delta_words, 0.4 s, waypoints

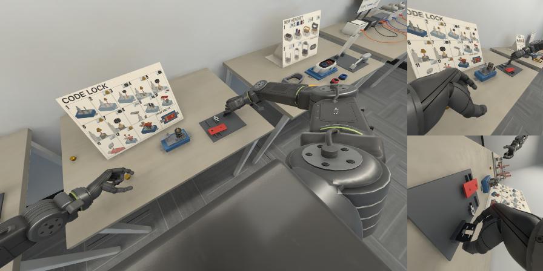R 137 570 561, -30 82 49, -85 0 -52, 27, tips 13 11 105, 13 64 105, 6 37 56, -8 33 50, -18 34 45. L -254 493 150, 75 64 15, 19 0 -98, 25, tips 13 -14 104, 13 -66 106, 5 -36 62, -9 -34 56, -18 -33 50. Base. Camera 617, 0 83 56, 100 0 0

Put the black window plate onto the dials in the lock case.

R right 1 up 30 close 15t501516498i502483497m500501497r500501498l500501498 L right 0 tipaway 0 open 1t500500500m500500500r500500499l500500500 B500500500
